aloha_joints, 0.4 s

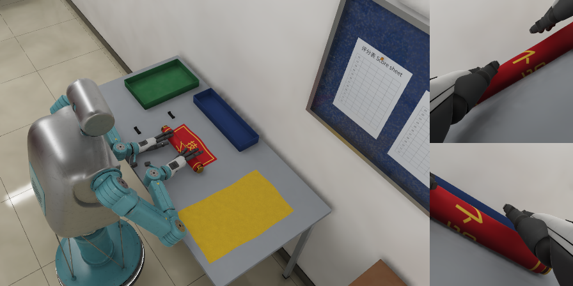R joints 47 34 -80 123 -32 -77 95, 505 -66 774, 57 21 -80, 82 -8 56, 30, tips 55 104 75, 27 144 97, 5 154 102. L joints 50 36 -96 125 -42 -88 107, 458 82 750, 61 -18 -77, -80 -12 -59, 32, tips 56 -104 74, 27 -145 95, 5 -156 98. Torso joints 193. Base. Camera -71 -1062 2324, 38 51 -77, 84 -55 5
[0.878, 0.630, -1.677, 2.175, -0.729, -1.537, 1.861, 0.33, 0.056, -0.104, 0.074, 0.027, -0.145, 0.095, 0.005, -0.156, 0.098, 0.827, 0.599, -1.401, 2.145, -0.566, -1.350, 1.665, 0.31, 0.055, 0.104, 0.075, 0.027, 0.144, 0.097, 0.005, 0.154, 0.102, 0.193, 0.000, 0.000, 0.000]

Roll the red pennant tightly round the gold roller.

[0.899, 0.628, -1.663, 2.158, -0.680, -1.515, 1.863, 0.16, 0.056, -0.104, 0.074, 0.026, -0.141, 0.099, 0.003, -0.148, 0.107, 0.740, 0.608, -1.465, 2.142, -0.711, -1.368, 1.722, 0.31, 0.056, 0.104, 0.075, 0.027, 0.143, 0.097, 0.005, 0.154, 0.102, 0.193, 0.000, 0.000, 0.000]
